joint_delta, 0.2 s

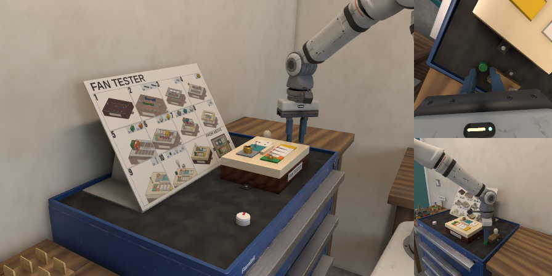R joints 21 16 111 0 54 -156, 494 -169 48, 0 0 -100, 71 71 0, 27. Torso joints 476. Camera 48 828 389, 59 -75 -30, -78 -62 1

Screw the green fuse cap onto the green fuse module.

R500504504500491501500
